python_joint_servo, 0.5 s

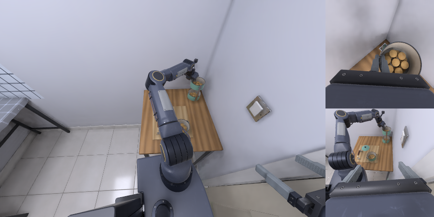R joints -38 1 -1 110 34 52 109, 297 75 463, 0 81 -59, 100 2 2, 110. L joints -82 -55 -104 63 112 -48 -1, 367 791 180, 45 34 -83, 60 -80 0, 5. Torso joints 570. Base. Head 80 53. Camera -16 76 775, 10 59 -80, 99 -17 0
right.servo_j([-0.670, 0.022, -0.010, 1.916, 0.590, 0.908, 1.899])
right.gripper.move(0.110)
left.servo_j([-1.427, -0.961, -1.818, 1.101, 1.954, -0.833, -0.018])
left.gripper.move(0.005)
torso.move(0.570)
base.move(0.000, 0.000, 0.000)
head.move(1.403, 0.921)

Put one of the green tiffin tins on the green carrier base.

left.servo_j([-1.446, -1.061, -1.905, 1.109, 1.901, -0.711, -0.004])
left.gripper.move(0.000)
